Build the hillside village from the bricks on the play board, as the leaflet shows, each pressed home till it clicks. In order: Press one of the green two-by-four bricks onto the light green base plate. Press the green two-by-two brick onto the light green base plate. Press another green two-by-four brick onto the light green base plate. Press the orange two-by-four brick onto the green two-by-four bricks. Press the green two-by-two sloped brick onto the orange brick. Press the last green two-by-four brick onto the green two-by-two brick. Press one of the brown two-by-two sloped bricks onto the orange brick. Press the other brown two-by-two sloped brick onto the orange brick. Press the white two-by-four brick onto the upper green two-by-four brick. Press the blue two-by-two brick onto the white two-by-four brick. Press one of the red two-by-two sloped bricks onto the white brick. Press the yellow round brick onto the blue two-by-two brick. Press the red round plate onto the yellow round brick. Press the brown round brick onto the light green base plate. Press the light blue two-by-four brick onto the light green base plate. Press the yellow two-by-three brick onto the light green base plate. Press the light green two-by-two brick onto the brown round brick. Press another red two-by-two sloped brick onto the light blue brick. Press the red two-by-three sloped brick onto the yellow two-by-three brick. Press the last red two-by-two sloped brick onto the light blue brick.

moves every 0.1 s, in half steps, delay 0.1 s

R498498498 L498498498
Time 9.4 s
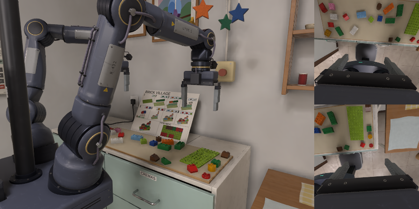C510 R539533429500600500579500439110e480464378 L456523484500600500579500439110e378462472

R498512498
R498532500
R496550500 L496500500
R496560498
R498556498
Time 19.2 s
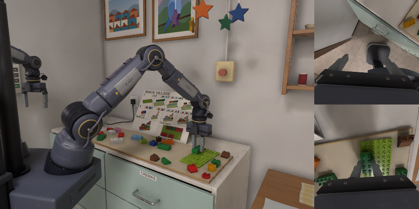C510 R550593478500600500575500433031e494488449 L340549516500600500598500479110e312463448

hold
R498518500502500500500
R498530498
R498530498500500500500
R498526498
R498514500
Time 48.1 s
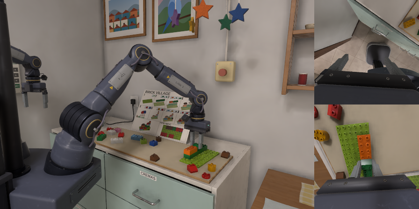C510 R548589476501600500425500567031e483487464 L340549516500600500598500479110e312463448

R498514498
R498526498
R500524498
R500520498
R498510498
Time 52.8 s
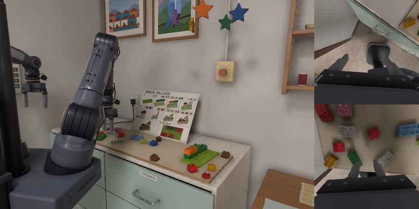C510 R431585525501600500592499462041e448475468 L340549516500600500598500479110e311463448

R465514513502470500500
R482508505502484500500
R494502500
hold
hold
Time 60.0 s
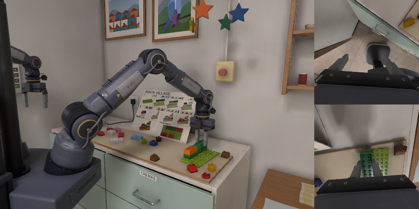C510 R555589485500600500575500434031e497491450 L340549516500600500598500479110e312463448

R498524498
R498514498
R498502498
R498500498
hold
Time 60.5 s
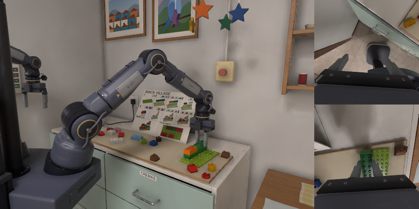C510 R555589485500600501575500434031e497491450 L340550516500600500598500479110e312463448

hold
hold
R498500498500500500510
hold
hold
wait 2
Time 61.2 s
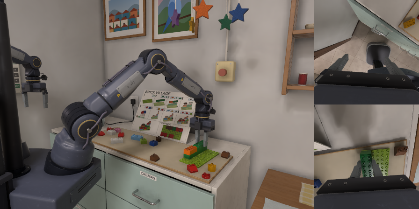C510 R555589485500600501575500434034e497491450 L340549516500600500598500479110e312463448

hold
R502480498
R506452496
R527446480500498500500
R563470455500494500500
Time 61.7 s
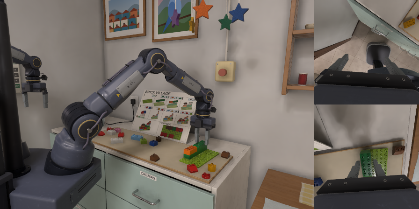C510 R556585485500600500575500434041e496490449 L340549516500600500598500479110e311463448

R588500441500494500500
R588522441500494500500
R571530451500494500500
R548526466
R527516480
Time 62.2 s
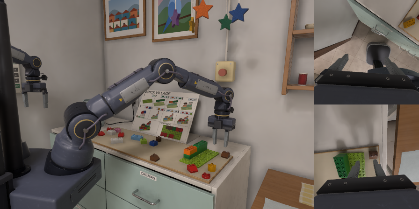C510 R576585472500600500578500438041e506501445 L340549516500600500598500479110e312463448

R511506491
hold
R498498498
hold
R500508500500498500500
R502526502
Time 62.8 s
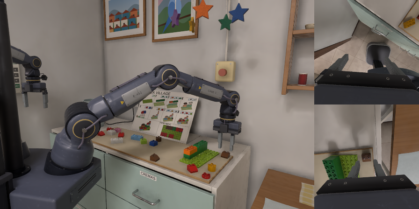C510 R580588469500600500578500438041e509506444 L340549516500600500598500479110e312463448

R502536502500498498500
R500532500500498498500
R498520498
hold
R498500498
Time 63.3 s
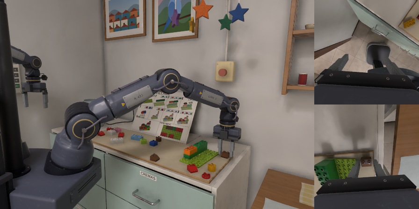C510 R580596470500600500579500439041e510510445 L340549516500600500598500479110e312463448

hold
hold
R498496498500500500460
hold
hold
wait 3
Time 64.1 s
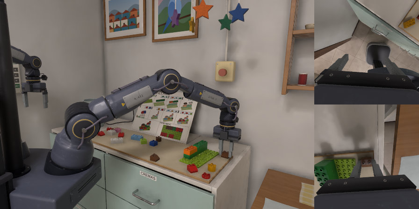C510 R580596469500600500579500439031e510510445 L340549516500600500598500479110e312463448

R490486497
R474466496
R445450492500502500500
R413448488500504500500
R395454484500506500500
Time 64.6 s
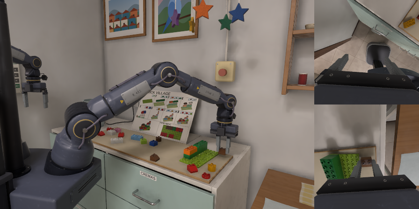C510 R574590469500600500579500439031e506501444 L340549516500600500598500479110e312463448

R389458484500506502500
R391466484500506502500
R395476484
R413488488500504502500
R435496491
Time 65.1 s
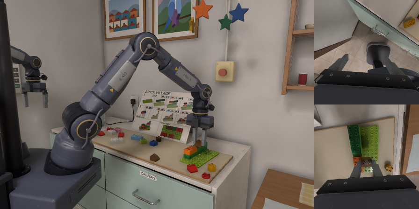C510 R546580465501600500576500435031e488477436 L340549516500600500598500479110e312463448

R459502493498502502500
R482500495500502500500
hold
R498498498500500500500
hold
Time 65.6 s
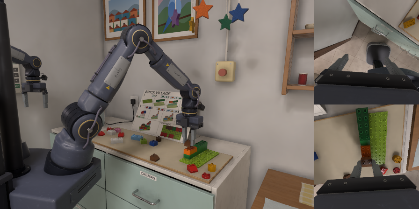C510 R537580464500600500575500433031e483473433 L340549516500600500598500479110e312463448

R498506500
R498516498
R498518498
R500512498
R500506498
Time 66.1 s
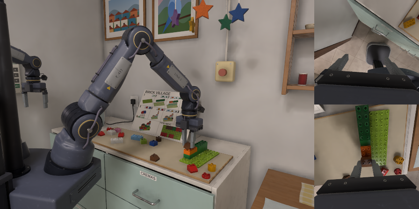C510 R536583464500600500575500434031e484474434 L340549516500600500598500479110e312463448

hold
hold
R500500496
R500498496
hold
R500502496
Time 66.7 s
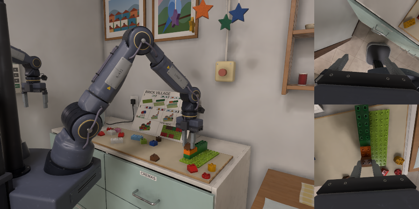C510 R537584464500600500575500434031e485474434 L340549516500600500598500479110e312463448

R500514496
R500526498
R500524498
hold
R500512498
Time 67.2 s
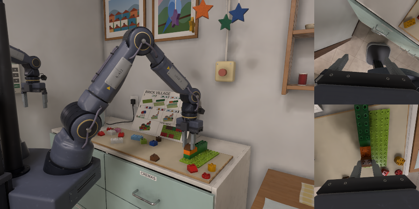C510 R537585464500600501575500434031e485475434 L339549516500600500598500479110e312463448

R498502498
hold
R498500498
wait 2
R500500498500500500510
hold
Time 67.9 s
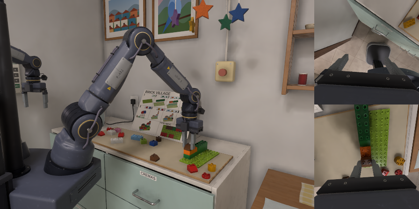C510 R537585464500600500575500434031e485475434 L340549516500600500598500479110e312463448

hold
hold
hold
R498498498
R494484498500504500500
R490458499500510500500
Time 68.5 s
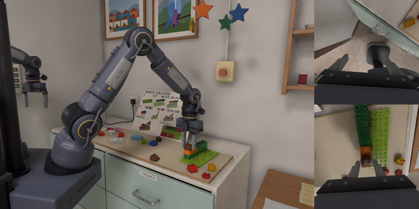C510 R537585464500600500575500434041e485475434 L340549516500600500598500479110e312463448

R474452498500526500500
R454474495500548500500
R439496492500564500500
R435508493500568500500
R433512493500570500500
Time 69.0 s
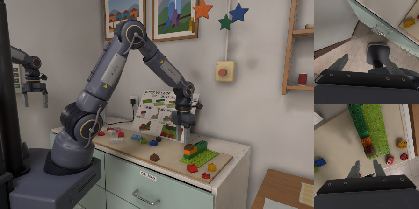C510 R528578463500600500550500413041e478469430 L340549516500600500598500479110e312463448

R435514493500570500500
R437516493500570500500
R435518493500570502500
R437518493500566502500
R441520494500564500500
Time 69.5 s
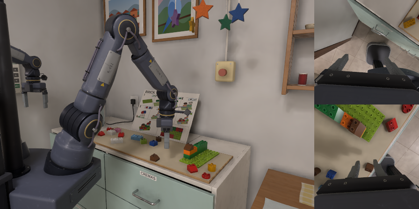C510 R511582462500600500487500401041e472466426 L340549516500600500598500479110e312463448

R452520495500554500500
R464520497502540500500
R480514495502524500500
R490506497
hold
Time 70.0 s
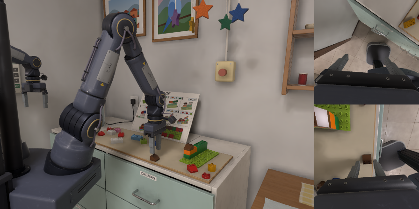C510 R500588461500600500447500415041e470465426 L340549516500600500598500479110e312463448

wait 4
R500500498
hold
hold
hold
R500518498
R500534498498500500500
